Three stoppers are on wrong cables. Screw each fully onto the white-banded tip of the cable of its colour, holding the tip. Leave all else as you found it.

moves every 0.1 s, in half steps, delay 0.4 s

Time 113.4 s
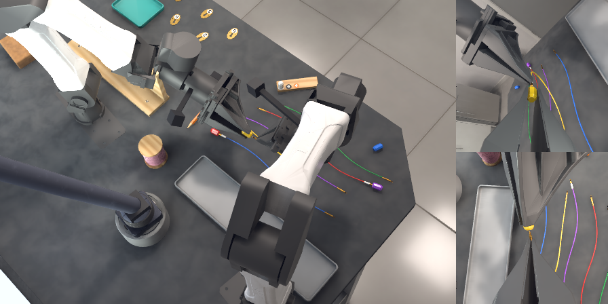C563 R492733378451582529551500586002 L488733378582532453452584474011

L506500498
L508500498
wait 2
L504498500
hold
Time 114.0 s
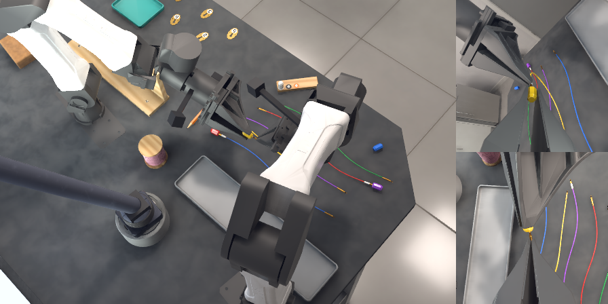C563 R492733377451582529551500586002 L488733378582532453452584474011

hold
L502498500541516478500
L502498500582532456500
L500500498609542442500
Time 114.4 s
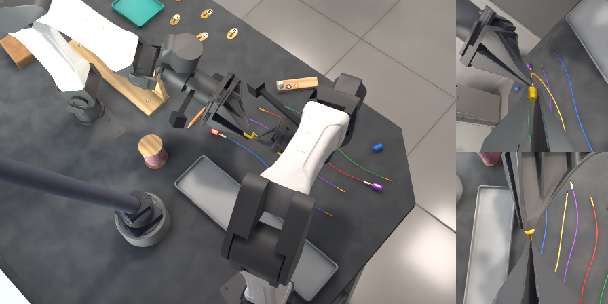C563 R492733377451582529551500586002 L489733378582532453452584474011

L500502498613544440500
L500502500613542440500
L500502502613544440500
L502502502613544442500
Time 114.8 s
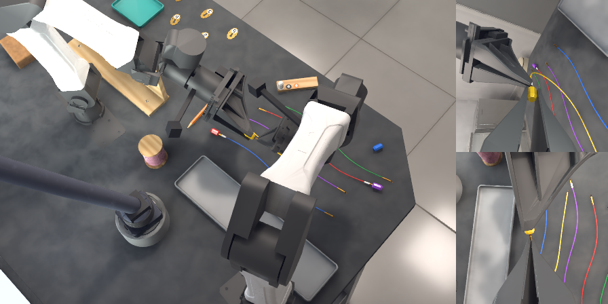C563 R492733377451582529551500586002 L489733377582533453472594518010

L502502502615546442500
L502502502613544442500
L500502504615546440500
L500500504613548440500
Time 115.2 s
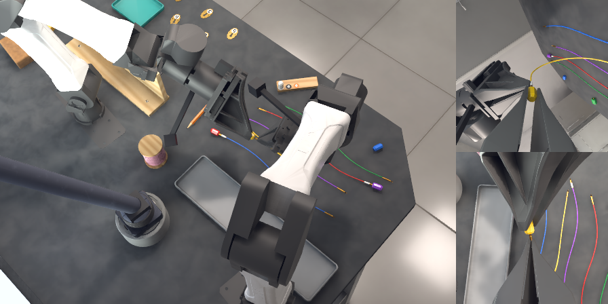C563 R492733377451582529551500586002 L489734377582535454520557579010

L500498502613548440500
L500500500611548440500
L500500500613548440500
L500498500613550440500
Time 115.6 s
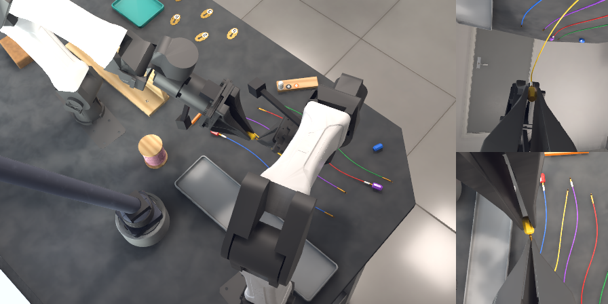C563 R492734377451582529551500586002 L489734378582536457553478582010

L502498500613550440500
L502498498613550440500
L500498498605546445500
L500498498572532462500
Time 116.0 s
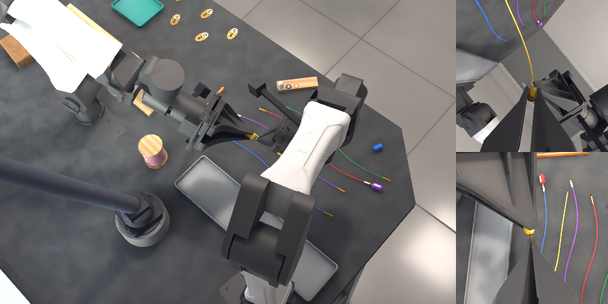C563 R492733377451582529551501586002 L489734378583535457545412514010

L498500496535516482500
hold
hold
L500500498500502500509
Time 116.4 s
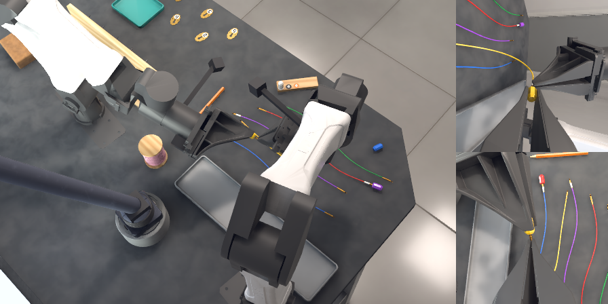C563 R492733377451582529551500586002 L489734379583535457515411456010

hold
hold
hold
L500500498494498502516
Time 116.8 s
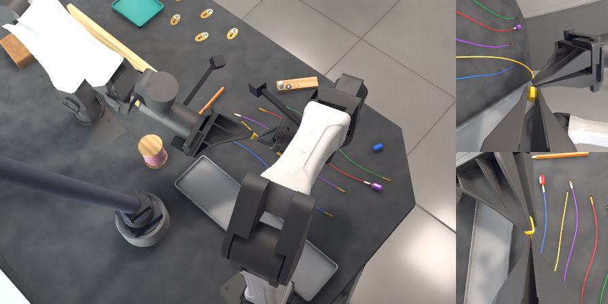C563 R492733377450582529551500586002 L489734378583535457512413452015

L500502498461484522500
L500500498424468542500
L500500498399458557500
L498502498393454561500
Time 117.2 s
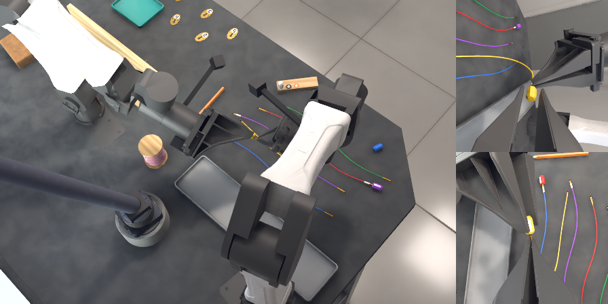C563 R492733377450582529551500586002 L489734378583535457512412453035

L496502496391452562500
L496500496393450561500
L498500496393450561500
L498500498393450561500
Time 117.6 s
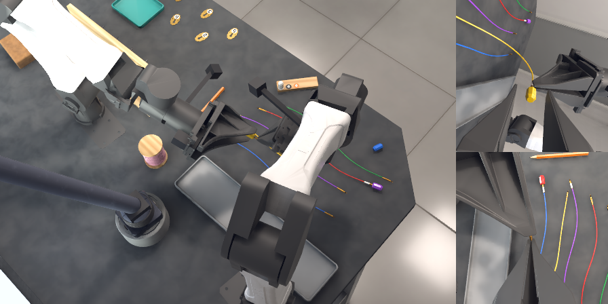C563 R492733377450582529551500586002 L489734378582537456549416521035

L500500498391450562500
L500500498393450559500
L500500500393448559500
L498500500391448560500
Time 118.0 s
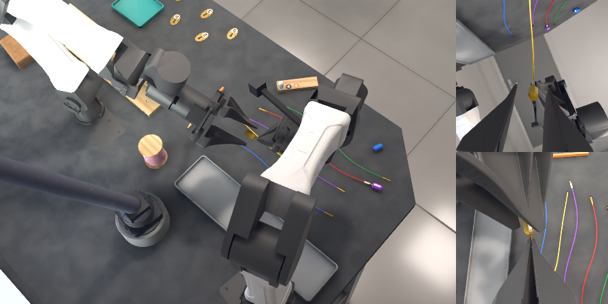C563 R492733377450582529551500586002 L489734378581539457556466576035

L498498498391448560500
L500498498391448558500
L502498500393448557500
L502498500393448557500
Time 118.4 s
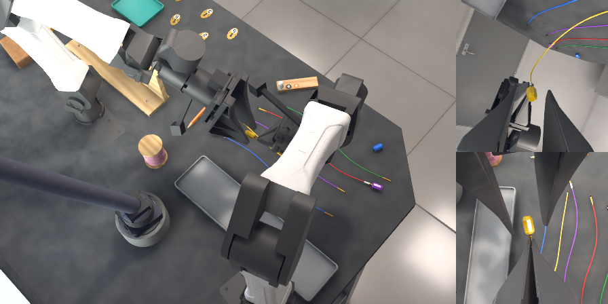C563 R492733377450582529551500586002 L489734377581539457525544586035

L502496500391448558500
L500496500399452553473
L500498502432468535500
L500498502
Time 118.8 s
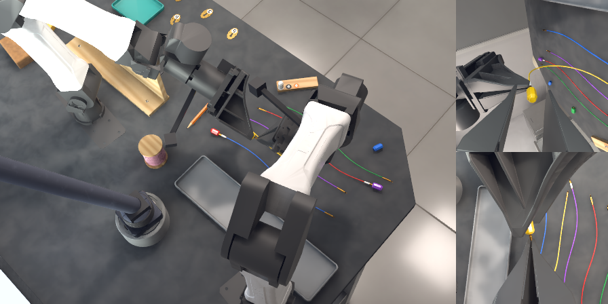C563 R492733377450582529551500586002 L489734377581540457475590536035

L500498500490496502500
hold
L500498498498500500500
hold
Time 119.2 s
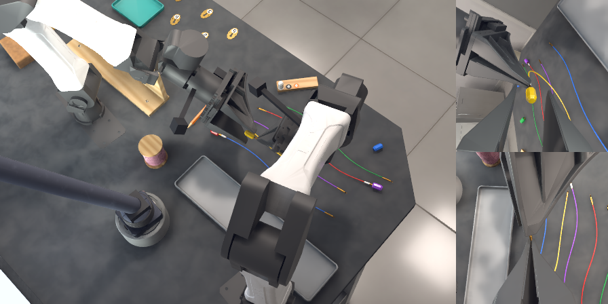C563 R492733377450582529551500586002 L489733378580541456449585486035

hold
L500500500506504498500
L500500500539518480497
L500500498574536460497
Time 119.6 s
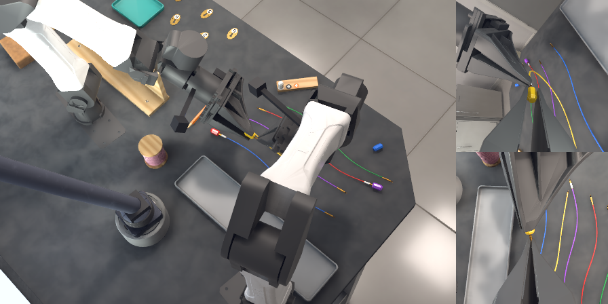C563 R492733377450582529551500586002 L489733378581539456450585484011

L500500498597548447500
L500500500607552443500
L500500502609552442500
L500500502607552443500
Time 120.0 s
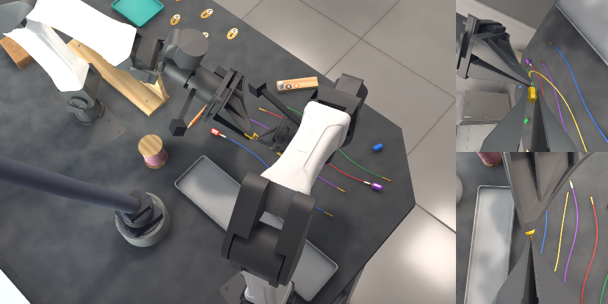C563 R492733377451582529551500586002 L489733377581539456460591508011

L500500502607552443500
L500500502605550443500
L500500502605550443500
L500500502607552443500
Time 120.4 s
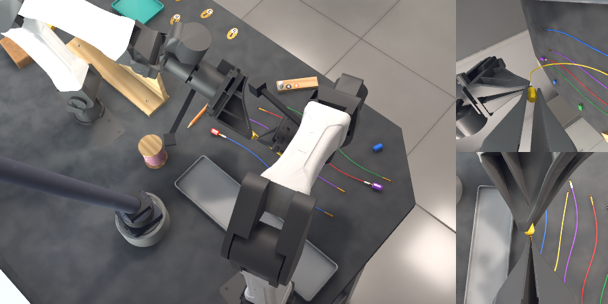C563 R492733377450582529551500586002 L489733377580540456507567574011

L500500502607552443500
L502500500607554443500
L502500500607554443500
L500498498607554443500
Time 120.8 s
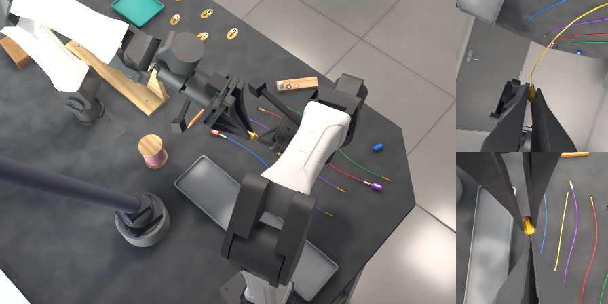C563 R492733377450582529551500586002 L489734378581540457548497587010

L500498498607554443500
L500500498607554443500
L500500498607556443500
L500500496601552447500
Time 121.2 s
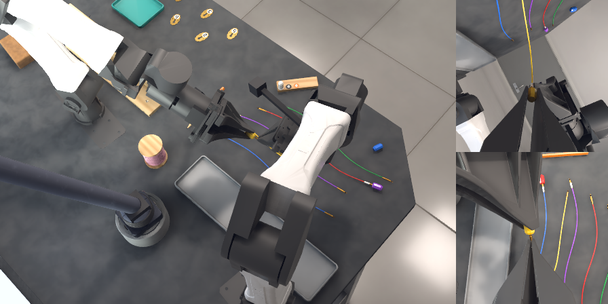C563 R492733378451582529551501586002 L489734378581540457557428541010

L500502494570536464500
L498502494533518484500
hold
hold
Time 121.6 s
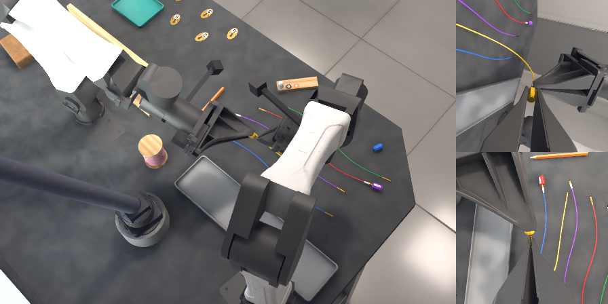C563 R492733378450582529551501586002 L489733379581539457526409467011

L498504496500504500509
hold
hold
L500500498
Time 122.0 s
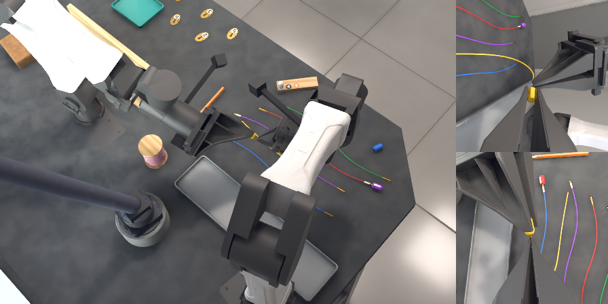C563 R492733377450582529551500586002 L489733378581539458517414453011

L500500498494498502516
L500500498463482520500
L500502500426464540500
L500500500401452553500
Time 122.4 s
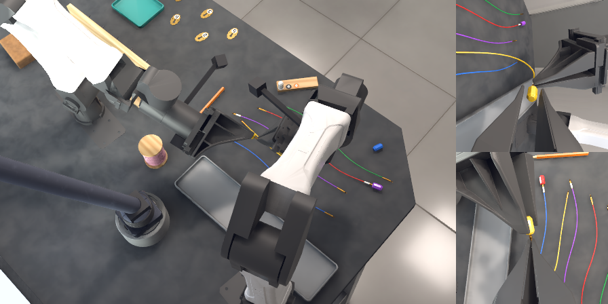C563 R492733377450582529551500586002 L489734378581539456517413453020

L498502498393450555500
L498500496391448558500
L498500496391448558500
L498498498391448558500
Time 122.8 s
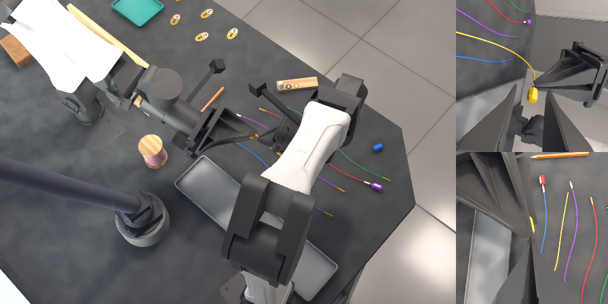C563 R492733377450582529551500586002 L489734378581539456541409493036

L498500498393450557500
L498500498393450557500
L498500498391450560500
L498500498393450559500
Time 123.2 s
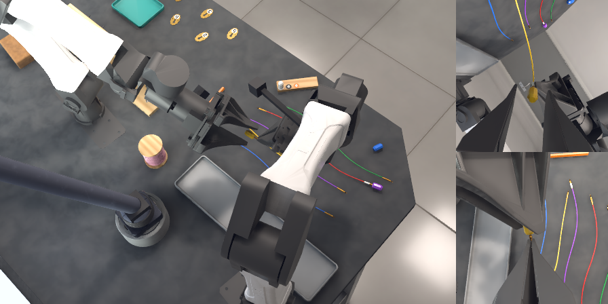C563 R492733377450582529551500586002 L489734378582538456558450564036

L498500498393452557500
L500498498391450558500
L500498498393450557500
L500496500393450557500
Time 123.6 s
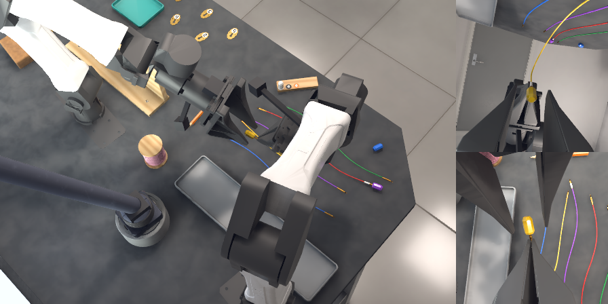C563 R492733377450582529551500586002 L489734377581538456530536588036

L502496500393450557500
L502498500393450557500
L502498502399454553473
L502498502430468536500
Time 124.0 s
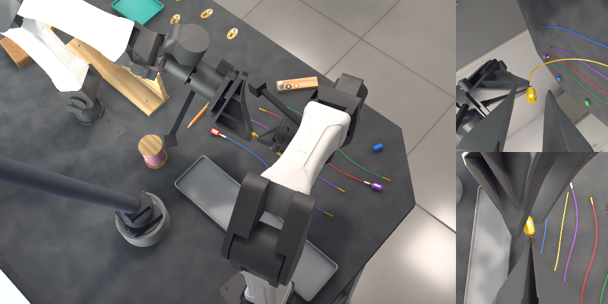C563 R492733377450582529551500586002 L489734377581539457488584552036

hold
L500500500490496504500
L498500498504502498500
L500500498537518480497
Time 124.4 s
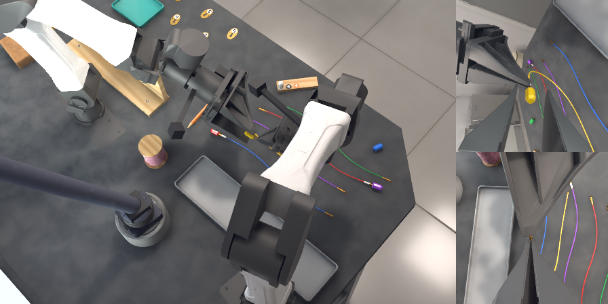C563 R492733377451582529551500586002 L489733378581539456451586486011

L500500498576536460500
L498502498599548447500
L500502500607550443500
L500502500607550443500
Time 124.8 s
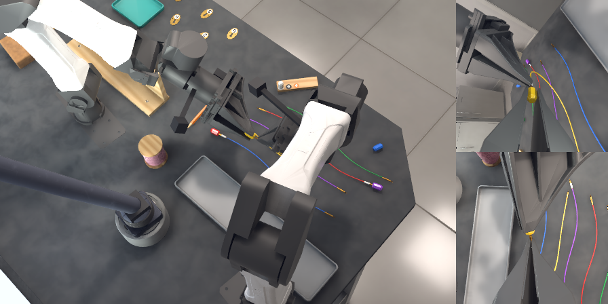C563 R492733377451582529551500586002 L489733377581538456454589492011

L500502500609550442500
L500502502607550443500
L500502502609550442500
L500502502609550442500
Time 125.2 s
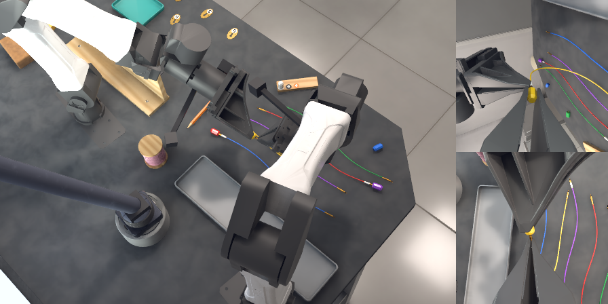C563 R492733377451582529551500586002 L489733377581538456495580560010

L500502502607550443500
L500500502607552443500
L498500500607552443500
L498500500607552443500
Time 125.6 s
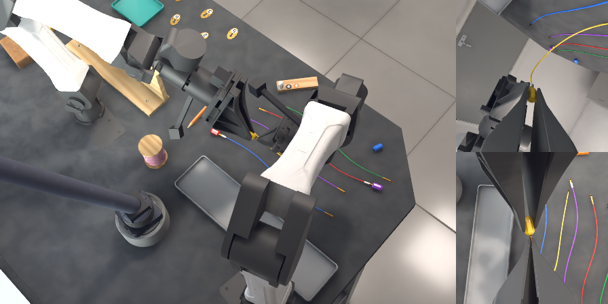C563 R492733377451582529551500586002 L489734377581538456541516590010

L500500500607550443500
L500500498607552443500
L500500498607552443500
L500500498607552445500
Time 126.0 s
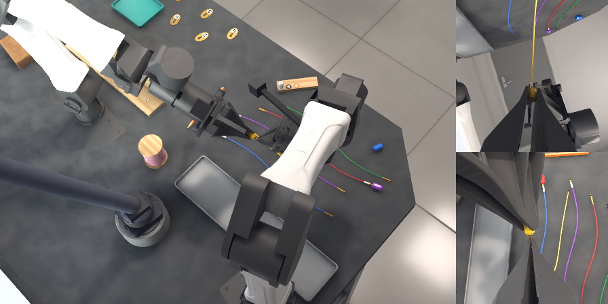C563 R492733377451582529551501586002 L489734378582538457558442557010

L500500498603550447500
L498500498568534465500
L498502496533518482500
hold
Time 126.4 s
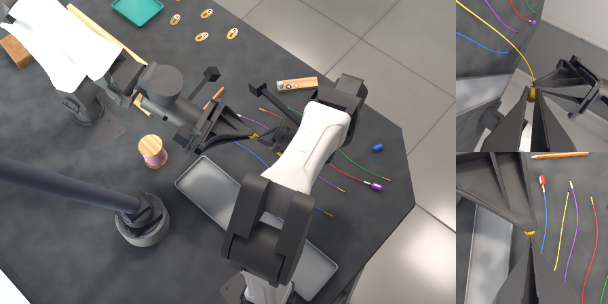C563 R492733377450582529551501586002 L489734378582538457535408484010

hold
L498504496500502502509
hold
hold
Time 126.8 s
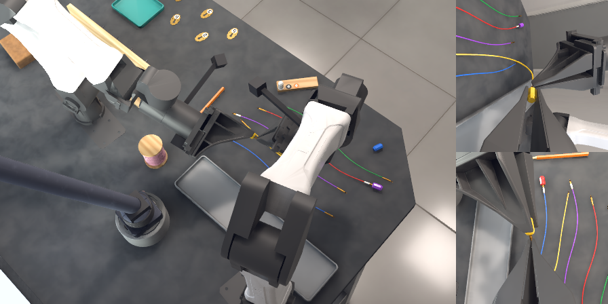C563 R492733377450582529551501586002 L489733378582538457515413453010

hold
L500502496494500504516
L500502496461484522500
L498504498424466542500
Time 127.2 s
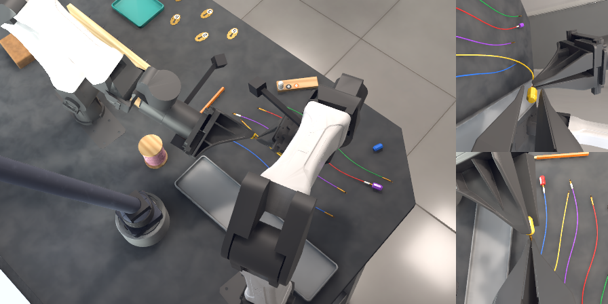C563 R492733377450582529551501586002 L489733378582538457515413453019

L498504498401454553500
L498502498395450557500
L498500498391450558500
L496500498393450557500
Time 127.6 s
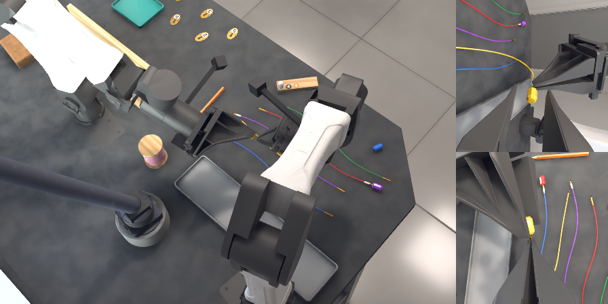C563 R492733377450582529551501586002 L489734378581538456530408475035

L498500498391450560500
L498498498391450560500
L500498498391450560500
L500500498393450559500
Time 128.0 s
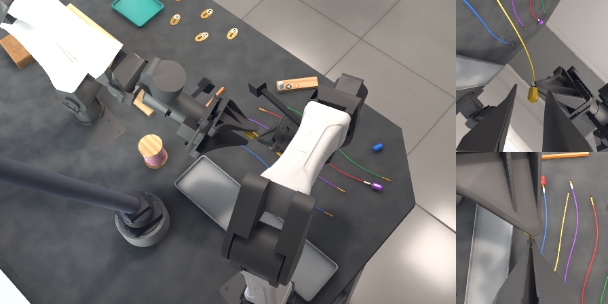C563 R492733377450582529551501586002 L489734378582538456557434549035

L498500498393450559500
L498500498393450557500
L500498498393450557500
L500498500393452557500
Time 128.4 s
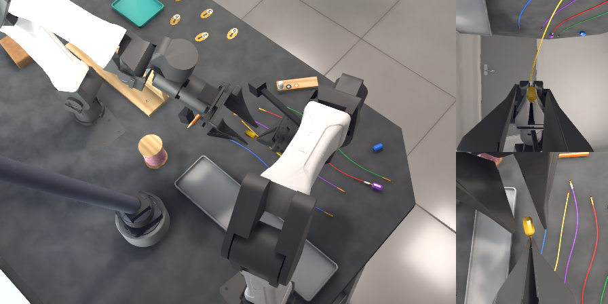C563 R492733377450582529551501586002 L489734377582538456545507589035

L502496500391450558500
L502496500391450558500
L502496500391450558500
L502498500397454553473
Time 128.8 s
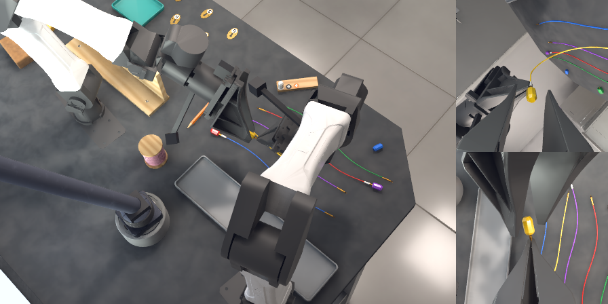C563 R492733377450582529551501586002 L489733377581538456495579560035

L502498500430468536500
hold
L500500500492496504500
L500500500504502498500
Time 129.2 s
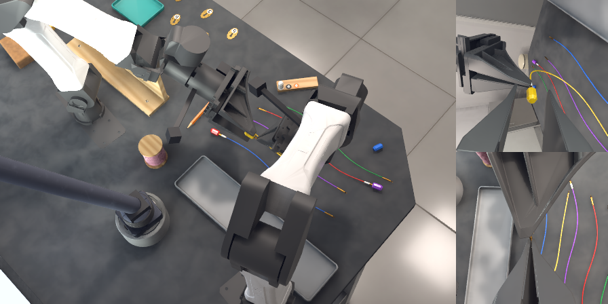C563 R492733377450582529551501586002 L489733377581538456454588492015

L500500500537516480497
L498500498576534460500
L498502500599546447500
L500504500607550443500
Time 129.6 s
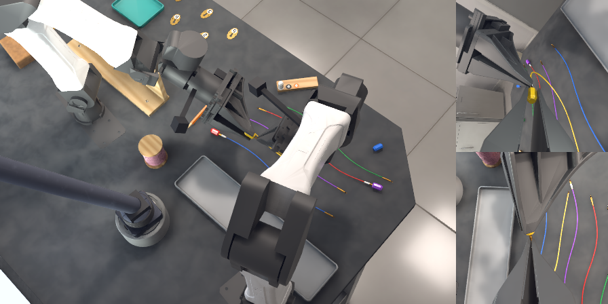C563 R492733377450582529551501586002 L489733377581538456452587487010

L500504500609550442500
L498504502609550442500
L498502502607550445500
L498504502607550445500
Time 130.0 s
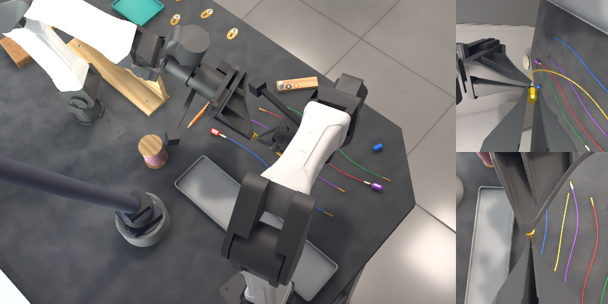C563 R492733377450582529551501586002 L489733377581538456483588544010

L500504502607550443500
L500502502607550443500
L500502502607548445500
L500500502607550443500
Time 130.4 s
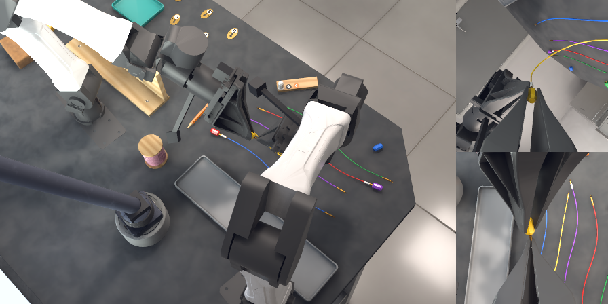C563 R492733377450582529551501586002 L489734377581538456537526589010

L500500502609550442500
L500500500609552442500
L500500500607550443500
L500500500607552443500
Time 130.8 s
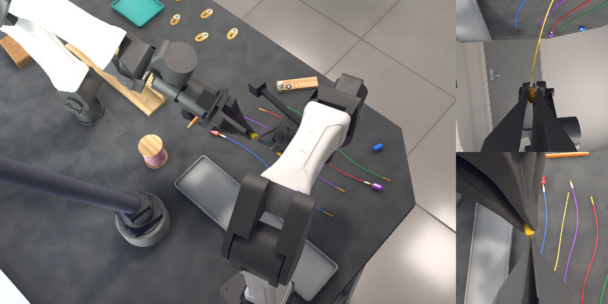C563 R492733377450582529551501586002 L489734378582538456557459571010

L500500500609552442500
L500500500603548445500
L500500500570532462500
L498502498533516482500
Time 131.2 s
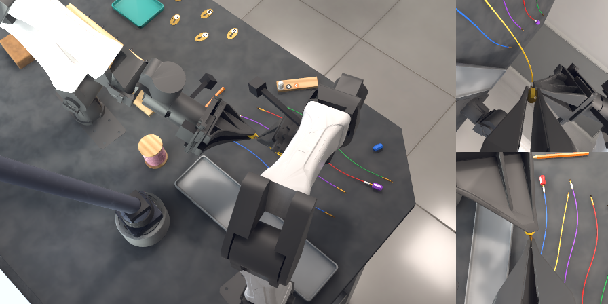C563 R492733378450582529551501586002 L489734378582538456539408494010

L498502498
hold
L498502498502502502509
hold
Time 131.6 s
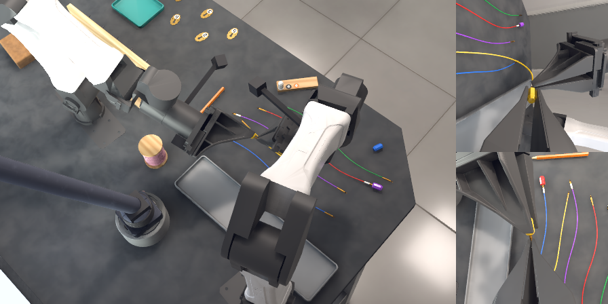C563 R492733378450582529551501586002 L490733378582537457515413454010

L500502498494500504516
L500500496461484520500
L500500496424466540500
L498502500401454553500
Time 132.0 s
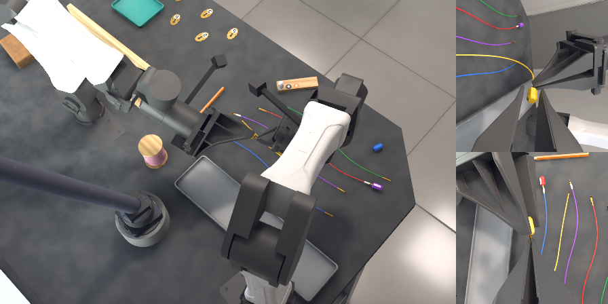C563 R492733378450582529551501586002 L489734378582538457516413453031

L498502498393450557500
L496502496393450559500
L496502496393450559500
L498502498393450557500
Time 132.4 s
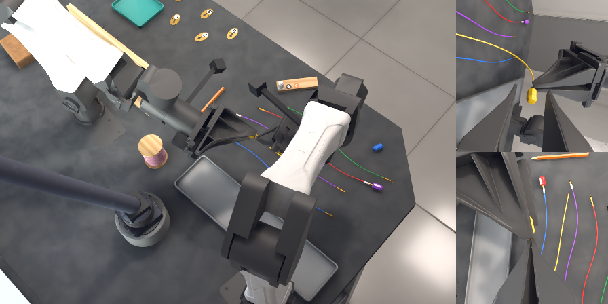C563 R492733378450582529551501586002 L490734378582537456539408494035

L498500498391450558500
L500498498391450558500
L498498498391452560500
L498498498393452557500
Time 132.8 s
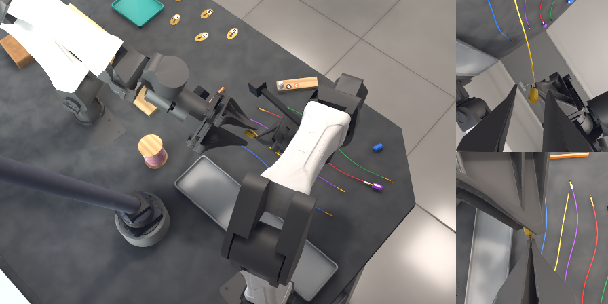C563 R492733378450582529551501586002 L489734378582538457557458571035

L498500498393452559500
L500498498391450560500
L500498498391450558500
L502498500393450557500
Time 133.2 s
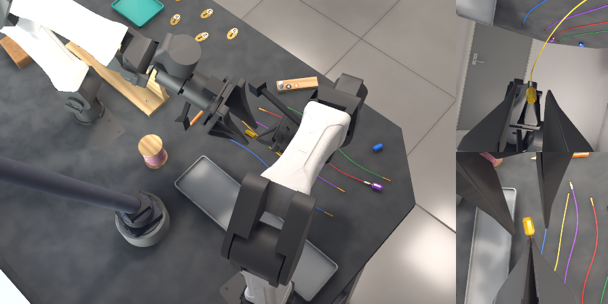C563 R492733378450582529551501586002 L489733377582538456531535588035

L502496500393450557500
L502496500391450556500
L502496502398454551474
L502498500432470535500
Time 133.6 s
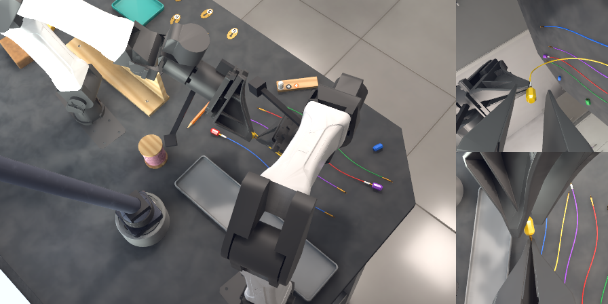C563 R492733378450582529551501586002 L489734377581539456482588544035

L502498500467486516500
L500500500490496504497
hold
L500500500500500500497
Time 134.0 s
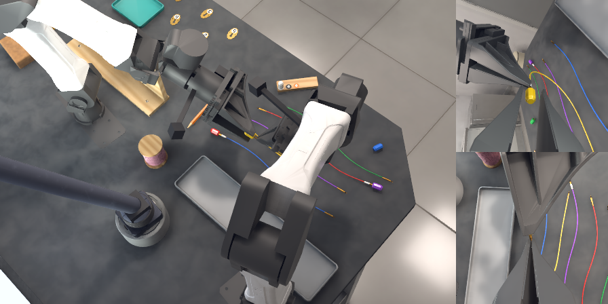C563 R492733378450582529551501586002 L489733377581538456453587488011

L500500500506502498500
L500500498539518480500
L500500498576536460500
L498502498599546447500
L498502500605548443500
